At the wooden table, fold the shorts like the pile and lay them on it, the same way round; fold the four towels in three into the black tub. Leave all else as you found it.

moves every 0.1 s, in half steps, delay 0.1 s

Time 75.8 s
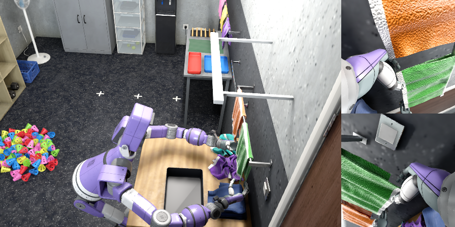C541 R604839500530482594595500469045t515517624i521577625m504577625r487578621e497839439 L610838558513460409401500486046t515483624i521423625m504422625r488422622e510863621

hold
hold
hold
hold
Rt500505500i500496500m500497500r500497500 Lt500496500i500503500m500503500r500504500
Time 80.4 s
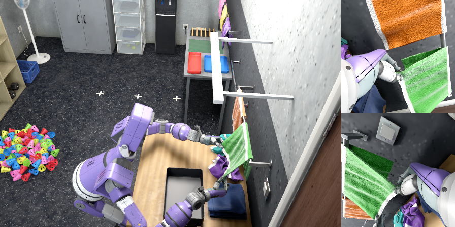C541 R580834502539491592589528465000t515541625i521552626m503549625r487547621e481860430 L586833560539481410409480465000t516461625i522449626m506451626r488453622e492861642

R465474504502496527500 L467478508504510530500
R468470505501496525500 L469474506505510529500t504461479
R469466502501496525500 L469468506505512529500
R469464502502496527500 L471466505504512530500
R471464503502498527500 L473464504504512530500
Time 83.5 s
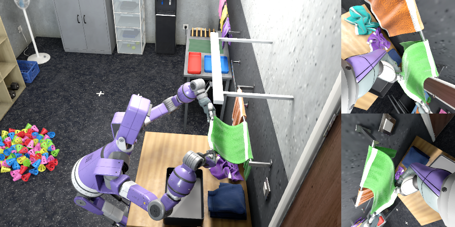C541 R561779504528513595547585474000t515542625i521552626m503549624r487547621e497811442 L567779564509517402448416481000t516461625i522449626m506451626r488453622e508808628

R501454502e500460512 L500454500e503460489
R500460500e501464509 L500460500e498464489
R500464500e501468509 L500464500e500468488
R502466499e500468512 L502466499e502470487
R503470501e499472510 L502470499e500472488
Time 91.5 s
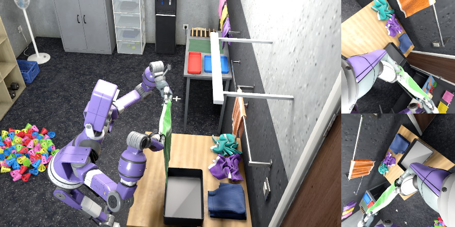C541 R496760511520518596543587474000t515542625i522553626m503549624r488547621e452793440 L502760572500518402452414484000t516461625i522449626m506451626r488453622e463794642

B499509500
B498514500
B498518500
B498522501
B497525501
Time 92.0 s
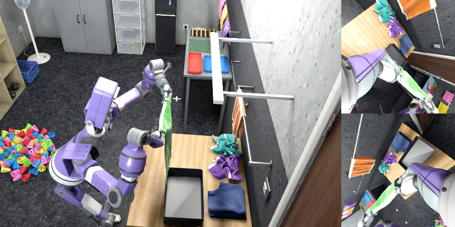C541 R496760519520518596543587475000t515542625i521553626m503549624r488547621e452793448 L502760580500518402452414484000t516461625i522449626m506451626r488453622e463794650

B496528501
B496531500
B496534500
B496535501
B496536501
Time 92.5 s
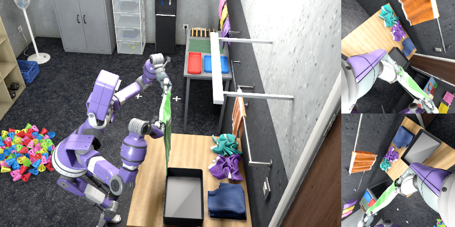C541 R496760536520518596543587475000t515542625i521553626m503549624r488547621e452793465 L502760597500518402452414484000t516461625i522449626m506451626r488453622e462794667

B496538501
B496539500
B495539501
B495539501
B496538501
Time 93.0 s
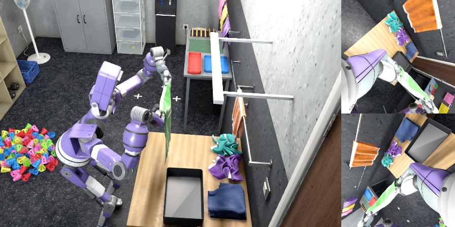C541 R495760557520518596543587475000t515542625i522553626m503549624r488547621e452793486 L501760618500518402452414484000t516461625i522449626m506451626r488453622e461794688

B496536500
B496535500
B496532501
B497530501
B497526501
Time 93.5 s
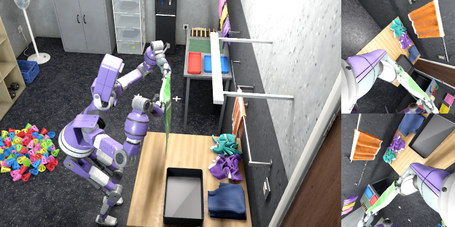C541 R495760576520518596543587475000t515542625i522553626m503549624r488547621e452793504 L501760637500518402452414484000t516461625i522449626m506451626r488453622e461794707

B497523500
B498520500
B498516500
B499512500
B499508500
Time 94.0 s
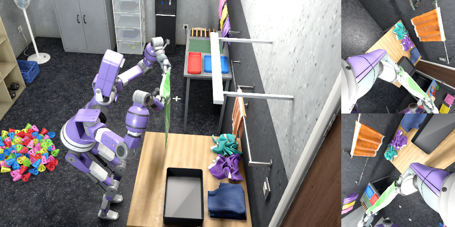C541 R495760586520518596543587475000t515542625i522553626m503549624r488547621e452793514 L500760647500518402452414484000t516461625i522449626m506451626r488453622e461794717

hold
hold
hold
hold
hold
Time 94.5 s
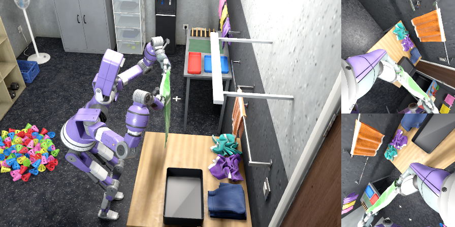C541 R495760586520518596543587475000t515542625i522553626m503549624r488547621e451793515 L500760647500518402452414484000t516461625i522449626m506451626r488453622e460794717

hold
hold
hold
hold
hold
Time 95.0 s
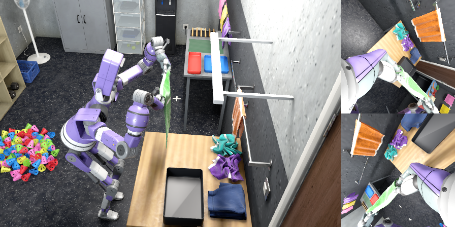C541 R495760586520518596543587475000t515542625i522553626m503549624r488547621e451793515 L500760647500518402452414484000t516461625i522449626m506451626r488453622e460794717

hold
hold
hold
hold
hold
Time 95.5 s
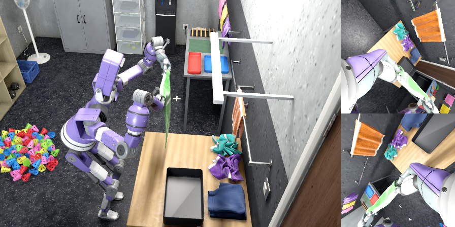C541 R495760586520518596543587475000t515542625i522553626m503549624r488547621e451793515 L500760647500518402452414484000t516461625i522449626m506451626r488453622e460794717

hold
hold
hold
hold
hold
hold
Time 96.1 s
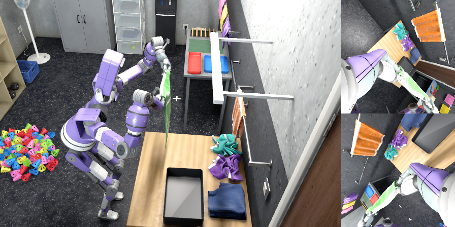C541 R495760586520518596543587475000t515542625i522553626m503549624r488547621e451793515 L500760647500518402452414484000t516461625i522449626m506451626r488453622e460794717

hold
hold
hold
R488508500501500502500 L489508502499500503500
R476516502504498502500 L476516502498502504500
R463526503505498504500 L463526503496504505500
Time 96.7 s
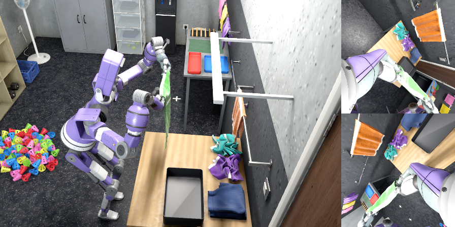C541 R493761587519518596543587475000t515542625i522553626m503549624r488547621e451794514 L499762647500518402453413484000t516461625i522449626m506451626r488453622e459795719

R455534503506498506500 L455534506495504507500
R451542503507498508500 L452542505494504510500
R452546505508496509500 L452546505494504510500
R458550504508496509500 L457550506493504508500
R464552502507496508500 L464552505493504508500
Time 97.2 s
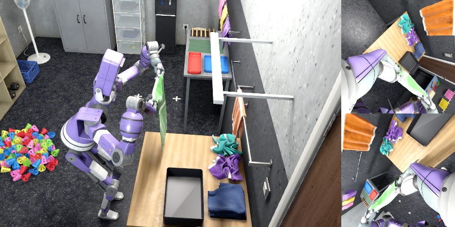C541 R481771588517513598538591482000t515542625i522553626m503549624r488547621e443804507 L487772648496513401459409490000t516461625i522449626m506451626r488453622e449804728

R470554501507496508500 L471554503494504510500
R478554501507496508500 L479554503496504509500
R482560501502498508500 L483560503500504507500
R485562502497498506500 L485562502505502504500
R489564502494500506500 L488566503507500505500
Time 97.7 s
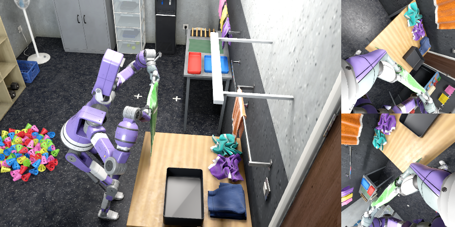C541 R474787588514509599532594487000t515542625i522553626m503549624r488547621e434814501 L480787649493509401466406494000t516461625i522449626m506451626r488453622e435809736

R493562500493500504500 L494562501507500505500
R503558498493500504500 L504558500508500502500
R520552498492500502500 L518552499507500500500
R539548496492500502500 L537548497507500500500
R553542495494500501500 L553542495507500500500
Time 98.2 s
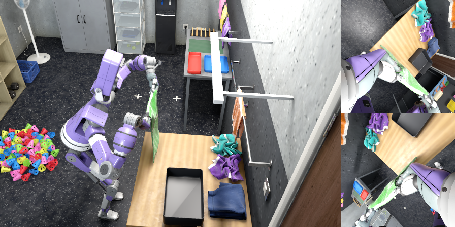C541 R476802588513516598529594481000t515542625i522553626m503549624r488547621e429819500 L481802649493515401468406488000t516461625i522449626m506451626r488453622e431811737

R557542494491500501500 L557540494509500499500
R551542496488500500500 L552542493510500497500
R548540495488502500500 L548542495511500496500
R546542496488502500500 L546542496512498497500
R547542493488502500500 L546542496512498497500
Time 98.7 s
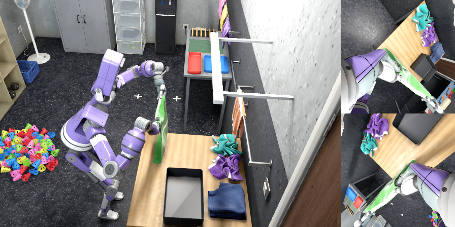C541 R490814587513524596529592473000t515542625i522553626m503549624r488547621e435823504 L495814648492524403466408480000t516461625i522449626m506451626r488453622e442818731

R547542493488500500500 L547542493511498496500
R548542495488500500500 L547544493511498496500
R546542496489502497500 L545542494511498498500
R546544496487502498500 L545542494511500498500
R546544496488502500500 L547542493512500497500
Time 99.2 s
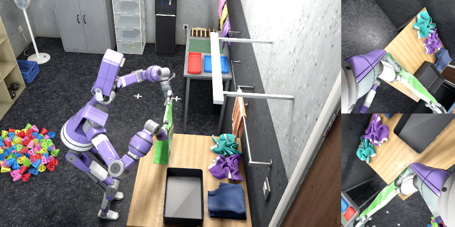C541 R502825585514534593529588464000t515542625i522553626m503549624r488547621e440826509 L508825646494534406464411471000t516461625i522449626m505451626r488453622e449822724

R546542496488502500500 L548544495511498496500
R546542496488502500500 L548544495511498496500
R546542496490500499500 L545544494510498497500
R546544496490500499500 L545542494510500497500
R545544494490502499500 L545542494510500497500
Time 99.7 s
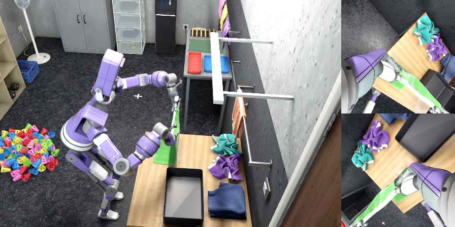C541 R515837584513543589529584455000t515542625i522553626m503549624r488547621e445828514 L520838645495543410462416462000t516461625i522449626m506451626r488453622e456826717

R546544496490502499500 L545544494509500499500
R546542496492500498500 L544544495508500498500
R546544496492500498500 L545546494508500498500
R546544496491500501500 L547544493510498497500
R546544496491500501500 L545544494510498497500
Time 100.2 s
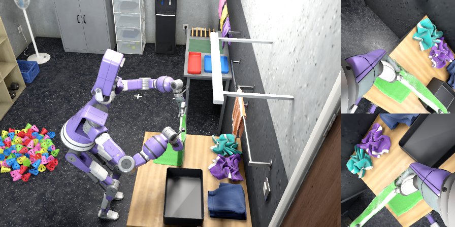C541 R527850583514550586530580448000t515542625i522553626m503549624r488547621e451830521 L533850644495550413460419456000t516461625i522449626m506451626r488453622e462828709

R546544496492500498500 L545544494508500498500
R545546497492500498500 L545546494508500498500
R544544495490502499500 L545544494508500498500
R544544495490502499500 L544544495508500498500
R542542496493500500500 L543542494508500498500
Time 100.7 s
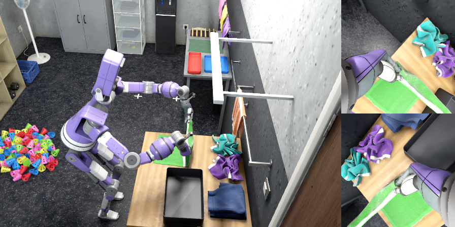C541 R539862582513557581530576442000t515542625i522553626m503549624r488547621e457831530 L545862642495556417458424451000t516461625i522449626m506451626r488453622e468829699

R540538497493500500500 L538540494508500498500
R531530498 L530530496507498496500
R522522499495502499500 L521522497
R512512500 L512512497
R504504500 L504504500502500499500
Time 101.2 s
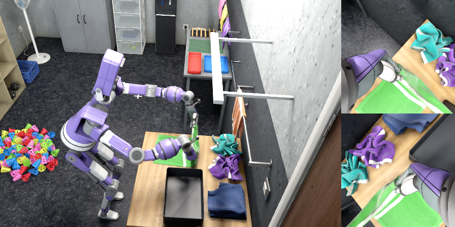C541 R547870581513561578531573439000t515542625i522553626m503549624r488547621e461830537 L553870641497560420457427447000t516461625i522449626m506451626r488453622e472829691

hold
hold
hold
hold
R491500501497500502500 L491502501503500501500e497496511
R481502499494500501500 L481504499505498501500
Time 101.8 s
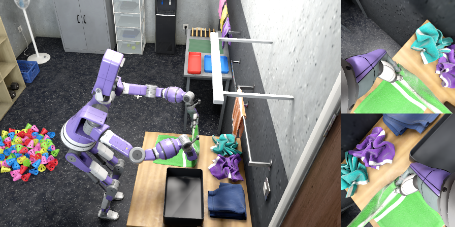C541 R547871581514561578531572438000t515542625i522553626m503549624r488547621e461830536 L553871641497561421457428446000t516461625i522449626m506451626r488453622e472829692

R472508500492502502500 L472506500510498501500
R465512500489502504500 L465510500513498502500
R462514502487502505500 L460514498514498504500
R462516502485502506500e490502483 L461516500514498504500
R461522504485504506500e493502488 L462520499515496503500
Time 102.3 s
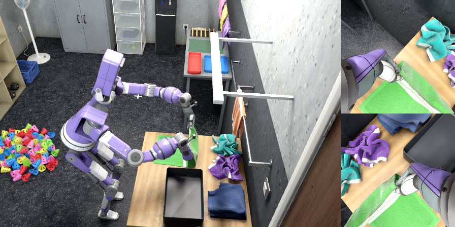C541 R539873581513569572527567431000t515542625i522553626m503549624r488547621e457832532 L544873641497569427459433438000t516461625i522449626m506451626r488453622e469831697

R464524502486504508500 L464526498516496504500
R467528503486504508500 L466528497516496504500
R468532505484504509500 L468532498516496504500
R471534505486504508500 L471534498515496505500
R473534504488506507500 L472536500515494505500
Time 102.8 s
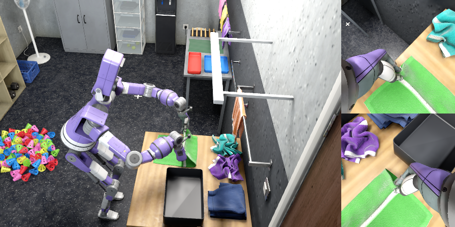C541 R530881581511578561520559421000t515542624i522553626m503549624r488547621e456835532 L535881641498579438464442427000t516461625i522449626m506451626r488453622e467834698

R477534504490506506500 L477532500512494505500
R481532504490504506500 L481532499511496503500
R487528501491502505500 L486528499508498502500
R491520501495502503500 L489520502505498501500
R494512501497502502500 L494510501
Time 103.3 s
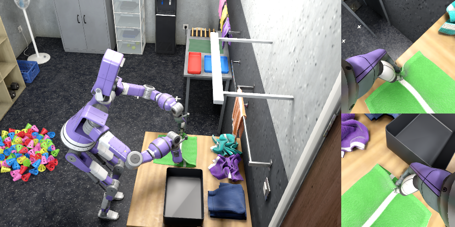C541 R524889582509584554514552416000t515542624i522553626m503549624r488547621e455838533 L530890641497584446469448421000t516461625i522449626m506451626r488453622e466837697

L498504501
hold
hold
Rt505536480i497476488 Li496523489
Rt503525488i498485493m501498498r499505501 Lt503473487i498514493m499504496r499495500
Rt501502497i499502498m501510500r499514501 Lt501496496i499497499m498490500r499487501
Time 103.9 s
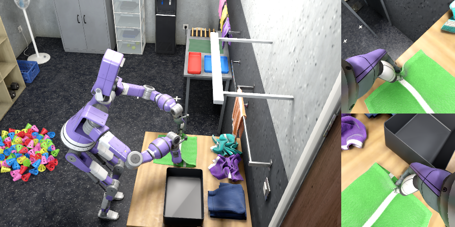C541 R524890582509585553513551415000t515542624i521553626m504549624r487548622e455838534 L530890641497584446469448420000t516461625i524449626m505451626r487452622e466837697

Rt500485500i500513499m500518501r500518501 Lt499512499i498485500m499486500r499480500
Rt501481500i500516500m500517501r501512500 Lt498516500i496483500m500483500r500484500
Rt500480501i500514499m500513501r501509499 Lt499517501i497484499m500488500r501490499
Rt500492500i500505499m500504500r500505499 Lt500507501i499494500m500494500
Rt500499500i500500499
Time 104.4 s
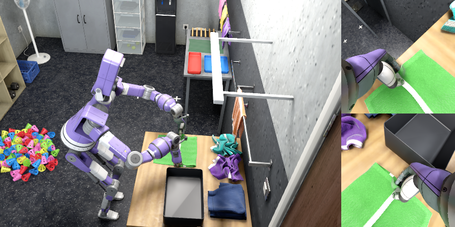C541 R524890582509585553513551415031t515523624i521570625m504569625r488567621e456838534 L530890642497584446469448420030t514476624i521430625m504432625r487432621e466837697

Rm500499500 Lt501499500
Li500501500
hold
R499494494 L500494507
R496488486 L499488514
R497484483 L499486519
R497484483 L499486519
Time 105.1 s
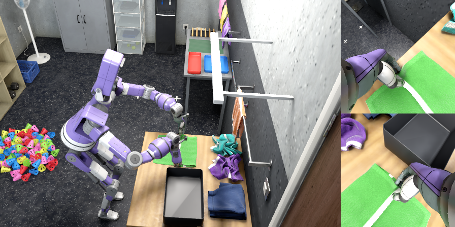C541 R523889580509585553513551415028t515525624i521569625m504569625r487569621e455837532 L529889643498584446469448420029t515475624i521431626m504432625r488431621e465836699

R497484483 L500486521e498486517
R495486484 L501486518
R497490490
L499498503
hold
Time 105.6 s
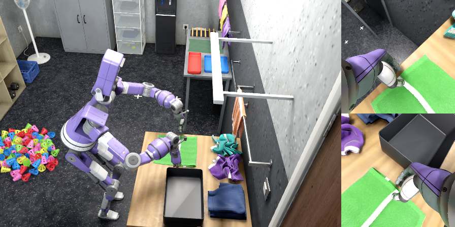C541 R523885577509585553513551415028t515525624i521569625m504569625r487569621e454836529 L530886647498584446469448420029t515475624i521431626m504432625r488431621e465834701

hold
R497496502496494498500 L496496500503506498500
R490492503495486496500e498490489 L490490499505512497500
R484486505493480495500 L485484497508520493500
R480484505490474494500 L480482498509526492500
